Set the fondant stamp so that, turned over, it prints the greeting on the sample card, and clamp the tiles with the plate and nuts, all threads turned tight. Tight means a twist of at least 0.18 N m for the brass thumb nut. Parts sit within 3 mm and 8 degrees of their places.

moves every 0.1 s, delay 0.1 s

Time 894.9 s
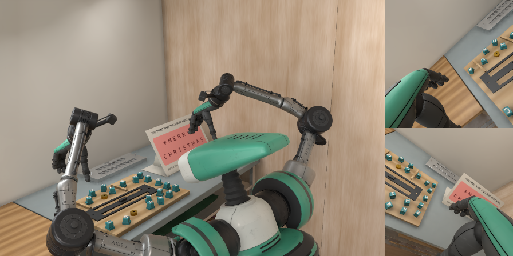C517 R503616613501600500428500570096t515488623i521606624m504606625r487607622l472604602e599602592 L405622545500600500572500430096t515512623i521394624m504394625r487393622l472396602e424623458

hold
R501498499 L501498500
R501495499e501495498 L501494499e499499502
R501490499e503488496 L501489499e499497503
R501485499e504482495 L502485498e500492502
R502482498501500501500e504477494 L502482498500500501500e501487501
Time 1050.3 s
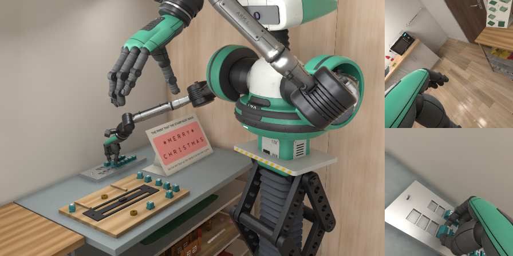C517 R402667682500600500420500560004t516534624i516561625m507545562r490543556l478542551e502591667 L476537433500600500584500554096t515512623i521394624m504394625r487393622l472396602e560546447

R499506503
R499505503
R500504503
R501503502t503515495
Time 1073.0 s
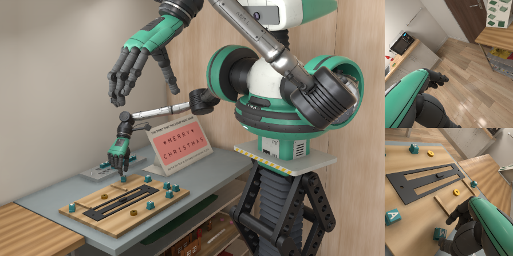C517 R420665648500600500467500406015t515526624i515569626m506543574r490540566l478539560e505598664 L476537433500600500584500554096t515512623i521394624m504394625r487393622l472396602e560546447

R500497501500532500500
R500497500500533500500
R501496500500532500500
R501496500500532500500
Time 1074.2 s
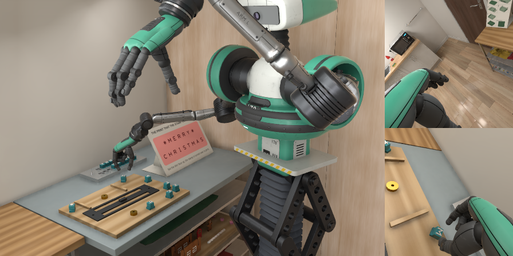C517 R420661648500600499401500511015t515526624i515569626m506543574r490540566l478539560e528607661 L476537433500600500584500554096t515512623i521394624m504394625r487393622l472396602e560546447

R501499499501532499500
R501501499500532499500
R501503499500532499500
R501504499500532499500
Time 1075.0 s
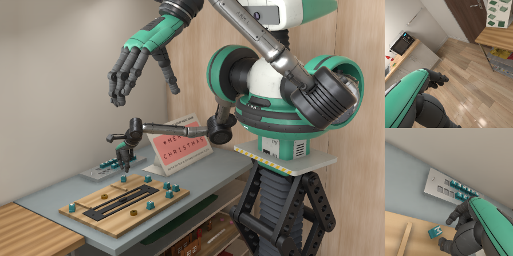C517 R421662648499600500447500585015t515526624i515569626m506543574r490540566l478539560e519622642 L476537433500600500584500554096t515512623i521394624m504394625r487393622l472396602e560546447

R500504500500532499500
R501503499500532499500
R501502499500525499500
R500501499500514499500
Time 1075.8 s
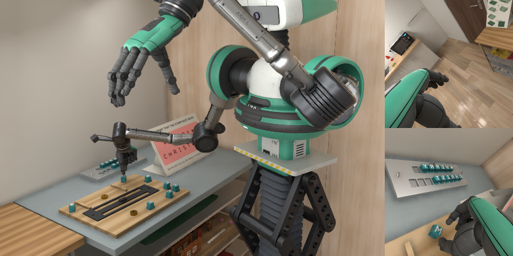C517 R421663648500600500502500600015t515526624i515569626m506543574r490540566l478539560e506625630 L476537433500600500584500554096t515512623i521394624m504394625r487393622l472396602e560546447

hold
R495504501
R491509502
R492513502500501500500
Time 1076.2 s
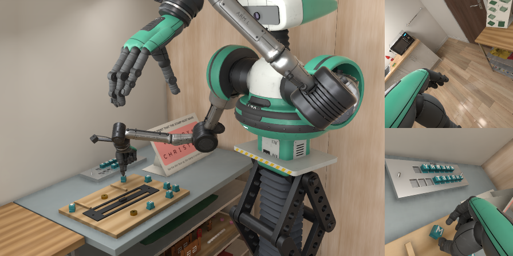C517 R420664648500600500501500600015t515526624i515569626m506543574r490540566l478539560e505625630 L476537433500600500584500554096t515512623i521394624m504394625r487393622l472396602e560546447

R497513501
R500512500
R501510500
R500506500
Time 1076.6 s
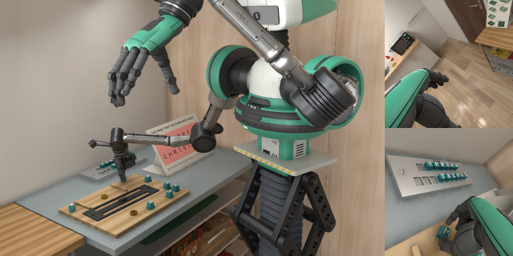C517 R418669648500600500502500600015t515526624i515569626m506543574r490540566l478539560e504624629 L476537433500600500584500554096t515512623i521394624m504394625r487393622l472396602e560546447

hold
hold
Rt500502500i500496500
Rt500504500i500494500
Rt500504500i500494500
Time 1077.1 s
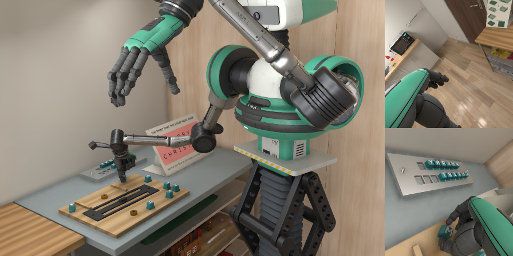C517 R418671648500600500502500600014t515526624i515568626m506543574r490540566l478539560e504625628 L476537433500600500584500554096t515512623i521394624m504394625r487393622l472396602e560546447

Rt500504500i500494500
Rt500504500i501494500
Rt500504500i501494500
Rt500503499i501495498
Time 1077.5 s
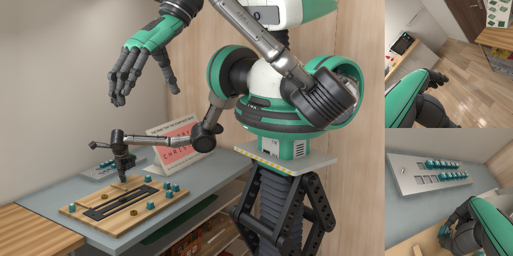C517 R418670648500600500502500600007t515530624i516561626m506543574r490540566l478539560e504625628 L476537433500600500584500554096t515512623i521394624m504394625r487393622l472396602e560546447

Rt501510497i502489496m500500497r500500498l501500498
Rt501516494i502484493r500500497
Rt502518494i502484494m500500497r500500497l501500497
Ri503483494m501500497r500500497
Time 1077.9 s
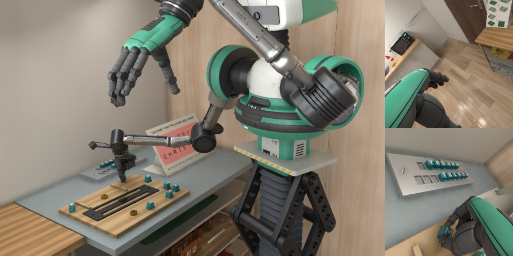C517 R418670648500600500502500600005t515531624i516559625m506543572r490540564l479539558e504625628 L476537433500600500584500554096t515512623i521394624m504394625r487393622l472396602e560546447

Rm500500497r500500497l501500497
Rm500500497r500500497
Rm500500497r500500497l500500498
Rm500500497r500501497l500500498
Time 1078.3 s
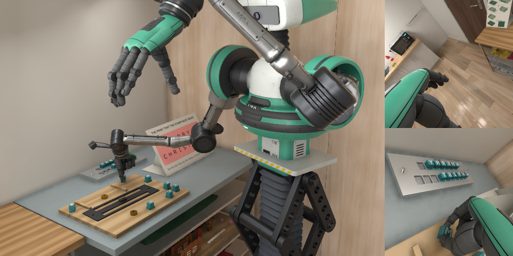C517 R418670648500600500502500600005t515531624i517559626m506544569r490540561l479539555e504625628 L476537433500600500584500554096t515512623i521394624m504394625r487393622l472396602e560546447

hold
R500493500m500500497r500501498l500501498
R500480500
R497471504500495500500
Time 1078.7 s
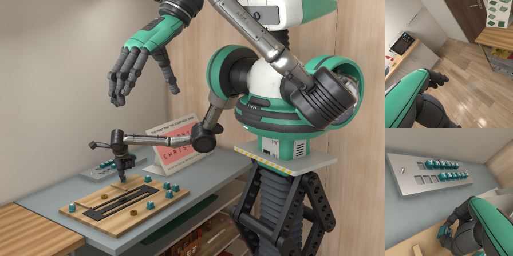C517 R418670648500600500502500600005t515531624i517559626m506544565r490541558l479540553e504624628 L476537433500600500584500554096t515512623i521394624m504394625r487393622l472396602e560546447

R492470512500485500500t503517495m500501498r500501499l500501499
R485476521500477500500e503489528
R479483529500473500500
R476491534500472500500r499501499l500501500
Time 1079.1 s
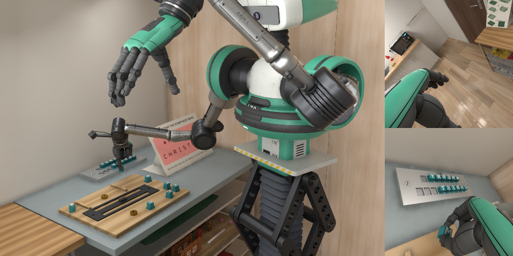C517 R415659652500600500485500599005t515531624i517559626m506545563r490542557l478541551e504622635 L476537433500600500584500554096t515512623i521394624m504394625r487393622l472396602e560546447

R475496536500472500500
R474500535500472501500
R475503534499472501500
R478508530499475501500
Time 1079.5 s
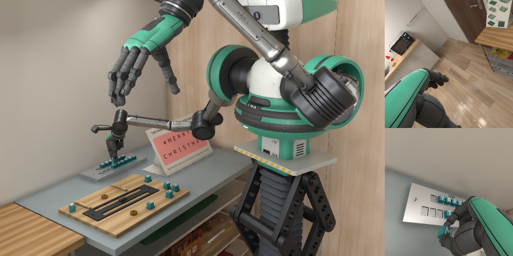C517 R406657666501600500448500586005t516532624i517559626m506545562r490542556l478542551e504616645 L476537434500600500584500554096t515512623i521394624m504394625r487393622l472396602e560546447

R483512525500478501500
R488515517500483502500
R494517510500487502500
R498517504500492501500t504517494r500501500
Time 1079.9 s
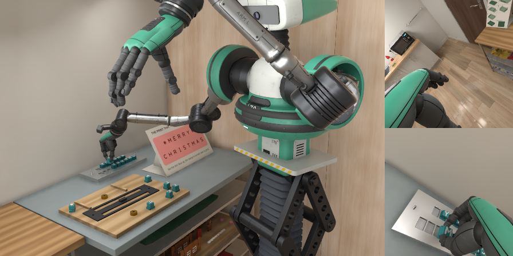C517 R399661676501600500424501566005t516532624i517559626m506545562r490542556l478542551e502611650 L476537434500600500584500554096t515512623i521394624m504394625r487393622l472396602e560546447

R500516501
R500511500
hold
hold
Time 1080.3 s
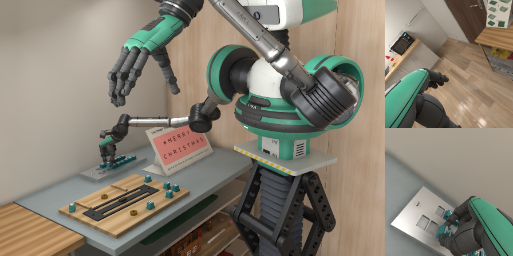C517 R398667678500600500420500560005t517532624i517559626m506545562r490543556l478542551e502612650 L476537433500600500584500554096t515512623i521394624m504394625r487393622l472396602e560546447

hold
R500501502
R499502503
R499502503
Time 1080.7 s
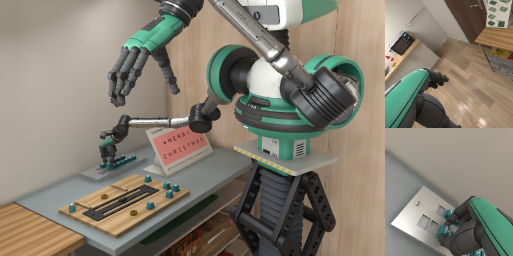C517 R398667678500600500420500560005t518532624i517559626m506545562r490543556l478542551e502612650 L476537433500600500584500554096t515512623i521394624m504394625r487393622l472396602e560546447

R499502502t501516495
R500503502
R500503502
R500503502500499500500
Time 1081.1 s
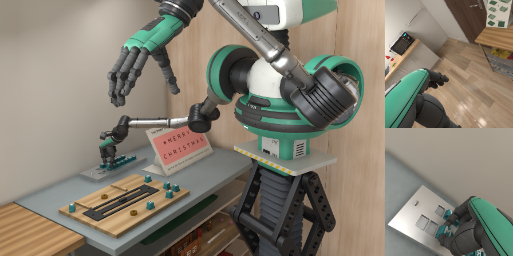C517 R398668679500600500420500560005t517532624i517559626m506545562r490543556l478542551e501611650 L476537433500600500584500554096t515512623i521394624m504394625r487393622l472396602e560546447

R500503502
R500504501
R500504500
R500503499
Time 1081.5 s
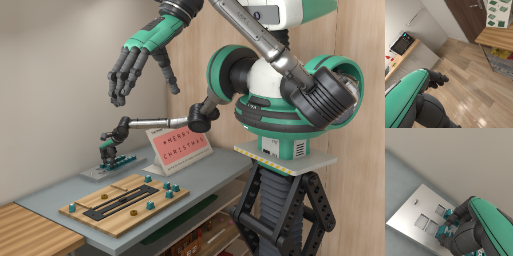C517 R398670680500600500420500559005t517532624i517559626m506545562r490543556l478542551e501611650 L476537433500600500584500554096t515512623i521394624m504394625r487393622l472396602e560546447

hold
hold
hold
R500501500
R500502500t501512496i501487495
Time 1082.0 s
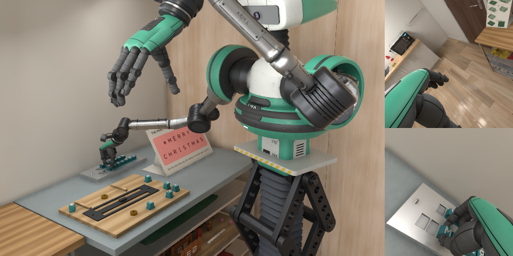C517 R398671680500600500420500559005t517532624i517559626m506545562r490543556l478542551e501611649 L476537434500600500584500554096t515512623i521394624m504394625r487393622l472396602e560546447

Rt500504499i500495499
Rt500499500i500501500
Rt500499500i500501500
Rt500498500i500501500
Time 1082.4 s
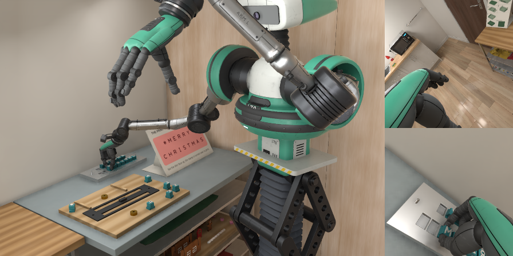C517 R398671679500600500420500559007t517531624i517560626m506545562r490543556l478542551e500611649 L476537433500600500584500554096t515512623i521394624m504394625r487393622l472396602e560546447

Rt500498500i500502500
Rt500495500i500507499m500500502r500499501l500499501
Rt499495500i499507499r500500503l500500503
Rt499498500i499504499m500498507r500498506l500499504
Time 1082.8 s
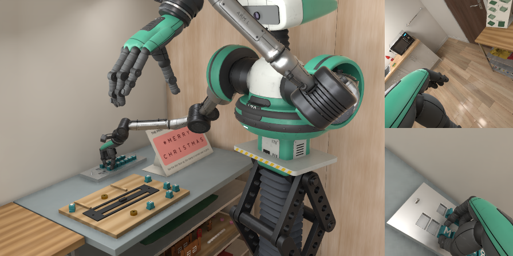C517 R398671679500600500420500559011t517528624i517564626m506545563r490543556l478542551e501611649 L476537433500600500584500554096t515512623i521394624m504394625r487393622l472396602e560546447

Rt499500500i499501500m500498508r500499503l501498506
Ri499500500m500499507r500497504l501498503
Rm500501504r500498503l500500502
Rm500500502r500499503l500500502
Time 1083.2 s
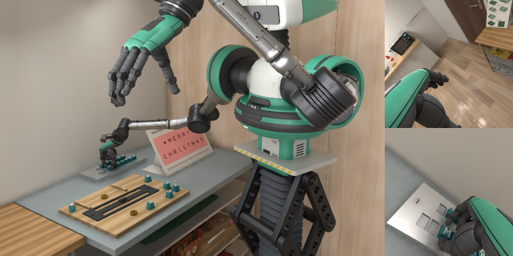C517 R398671679500600500420500559015t516525624i516568625m506542571r490541562l478540557e501611649 L476537433500600500584500554096t515512623i521394624m504394625r487393622l472396602e560546447

Rm500501502
Rr500501502
hold
R500493500t500499500i500501500l501499501
R500480500
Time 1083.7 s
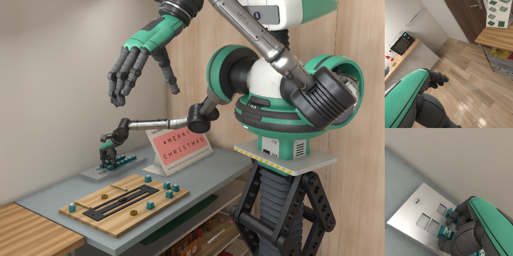C517 R398671679500600500420500559015t516525624i515568625m506544574r490540565l478540559e501611649 L476537433500600500584500554096t515512623i521394624m504394625r487393622l472396602e560546447

R499471493500498500500
R498472481500494500500e504496508
R496478466500491500500
R494486454500489500500
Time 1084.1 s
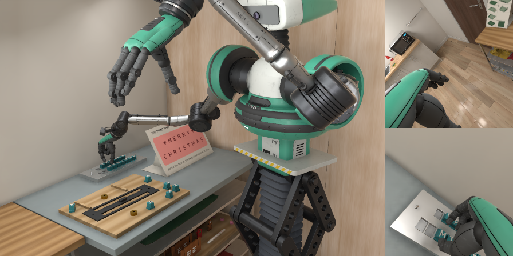C517 R397662676500600500418500557017t516525624i515569625m506544574r490540566l479539560e502610651 L476537434500600500584500554096t515512623i521394624m504394625r487393622l472396602e560546447

R493493446500487499500
R493497443500487499500
R493499443499487500500
R492499444499487500500
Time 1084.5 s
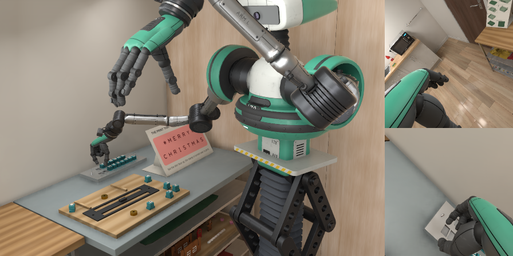C517 R394658656501600501409500542017t516525624i515569625m506544574r490540566l479539560e501612649 L476537433500600500584500554096t515512623i521394624m504394625r487393622l472396602e560546447

R493499444499487500500
R493498444499487500500
R493498443499487500500
R493498444500487500500
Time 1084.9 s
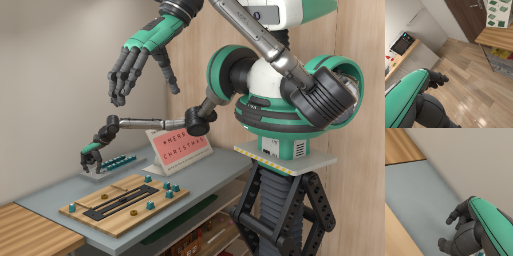C517 R390658634500600500403500526017t516525624i515569625m506544574r490540566l479539560e497613644 L476537434500600500584500554096t515512623i521394624m504394625r487393622l472396602e560546447

R493499444500487501500
R493499444499487501500
R493499445499487500500
R493500447499487500500
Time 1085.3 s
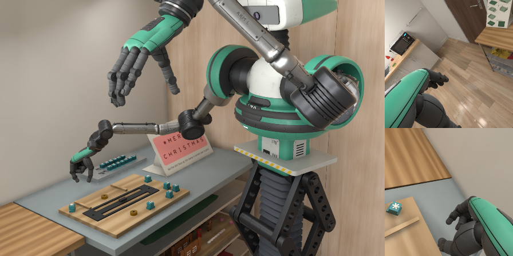C517 R387658611500600500400500508017t516525624i515569625m506544574r490540566l479539560e491614637 L476537433500600500584500554096t515512623i521394624m504394625r487393622l472396602e560546447

R494503453500489500500
R495505462500491500500
R497508471499493501500
R498512481499494501500
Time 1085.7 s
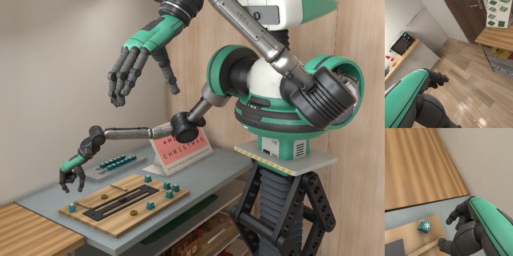C517 R383659592501600501400501492017t516525624i515569625m506544574r490540566l479539560e485614628 L476537433500600500584500554096t515512623i521394624m504394625r487393622l472396602e560546447

R500511489
R500506496500498500500
hold
hold
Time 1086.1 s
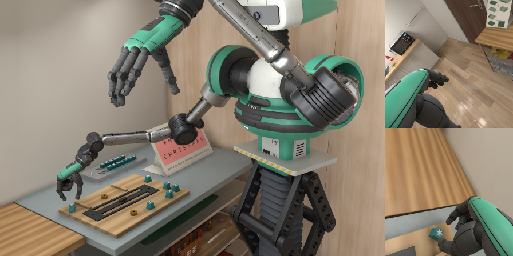C517 R383663587500600500401500487017t516525624i515569625m506544574r490540566l479539560e484615625 L476537433500600500584500554096t515512623i521394624m504394625r487393622l472396602e560546447

hold
R501508498500501500500
R502516497500502500500
R502520497
R501516499
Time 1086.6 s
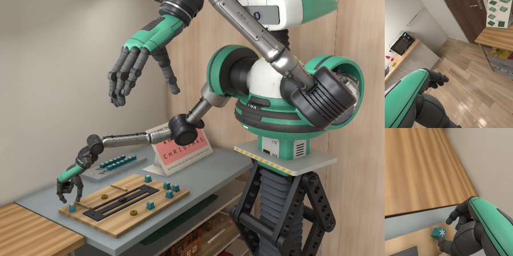C517 R383666586500600500401500487017t516525624i515569625m506544574r490540566l479539560e485615624 L476537433500600500584500554096t515512623i521394624m504394625r487393622l472396602e560546447

R500509500
R500503500
hold
Rt500502500i500498500
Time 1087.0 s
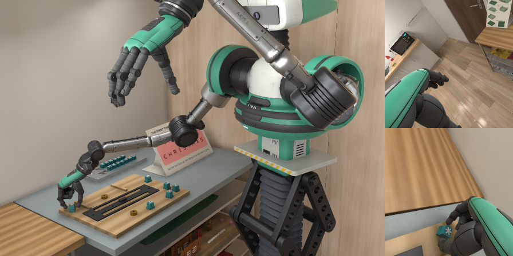C517 R383670586500600500401500488017t516525624i515569625m506544574r490540566l479539560e485616622 L476537433500600500584500554096t515512623i521394624m504394625r487393622l472396602e560546447

Rt500504500i500496500
Ri500496500
Rt500504500i500495500
Rt499503500i500495500
Rt499503500i500495500
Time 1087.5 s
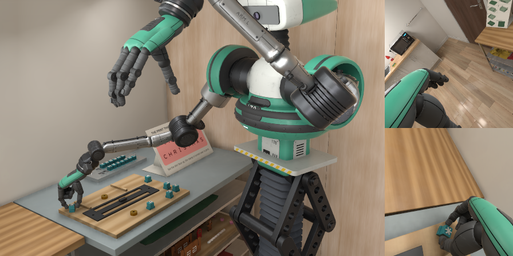C517 R383670586500600500401500488010t516529624i516565625m506544574r490540566l479539560e485616622 L476537433500600500584500554096t515512623i521394624m504394625r487393622l472396602e560546447

Rt500503500i500497500
Rt501505499i501495498m500500499l500500499
Rt501511497i502488496m500500497r500500497l501500497
Rt502516495i503484494
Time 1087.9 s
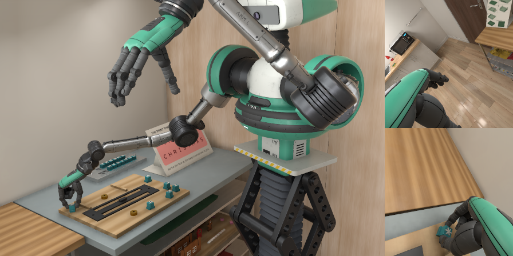C517 R383670586500600500401500488008t515530624i516562626m506544574r490540566l479539560e485616622 L476537433500600500584500554096t515512623i521394624m504394625r487393622l472396602e560546447

Rm500500497r500500497l501500497
Rt501516495i502484495m500500497r500500497l501500497
Rm500500497
Rm500500497r500500497l500500498
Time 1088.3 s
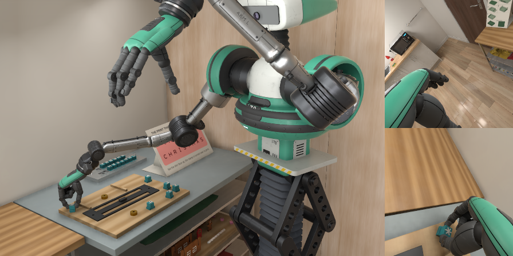C517 R383670586500600500401500488006t515531624i516561625m506544570r490540562l479539556e485616622 L476537433500600500584500554096t515512623i521394624m504394625r487393622l472396602e560546447

Rt502516495i502484494m500500497r500501497l500500498
hold
R500493500m500500497r500501498l500501498
R500480500
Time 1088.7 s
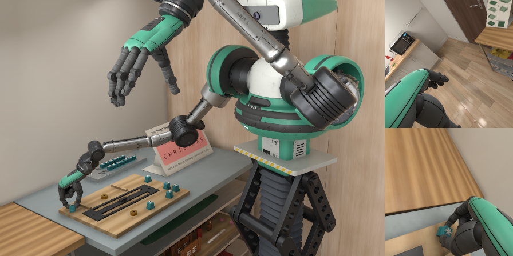C517 R383670586500600500401500488006t515531624i515561625m507544567r490541559l479539553e485616622 L476537433500600500584500554096t515512623i521394624m504394625r487393622l472396602e560546447

R502471506500494500500m500500497r500501498
R506470517500483500500
R510479529500473500500m500501498r499501499l500501499
R513488538499468500500
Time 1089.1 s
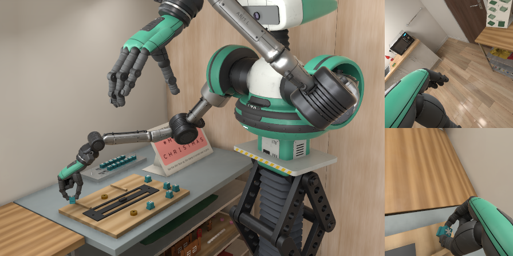C517 R384661588500600500402500479006t515531624i515561625m507544563r490541557l479540552e485614628 L476537433500600500584500554096t515512623i521394624m504394625r487393622l472396602e560546447

R515496542499467499500
R515501543499467500500r500501499l500501500
R514507539499469500500
R512514534499471500500
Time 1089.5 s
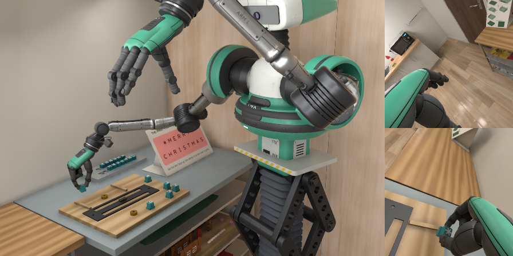C517 R390658603500600500421500439007t515531624i515561625m507545562r490542556l478541551e488608643 L476537434500600500584500554096t515512623i521394624m504394625r487393622l472396602e560546447

R509519525500475500500
R506521515500481500500
R503520506500488500500
R501518501
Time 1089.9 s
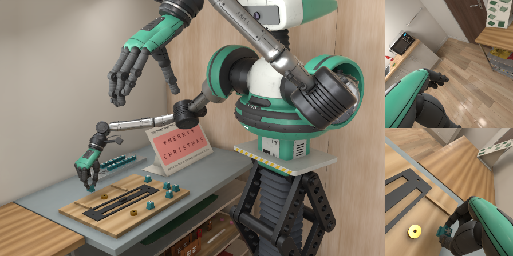C517 R394665614499600500447500415007t515531624i515561625m507545562r490543556l478542551e487606644 L476537433500600500584500554096t515512623i521394624m504394625r487393622l472396602e560546447

R500512500
hold
hold
hold
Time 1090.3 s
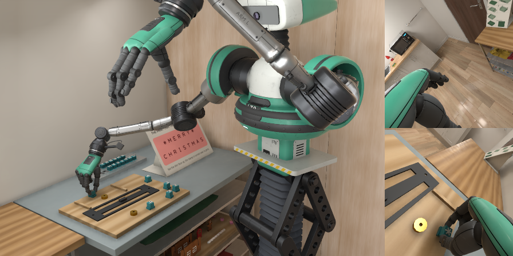C517 R395670614500600500451499413007t515531624i515561625m507545562r490543556l478542551e485607642 L476537433500600500584500554096t515512623i521394624m504394625r487393622l472396602e560546447

Rt501509498i501492498
R500500500t499500500i500499500
Rt500499500i500501500
Rt500498500i500501500
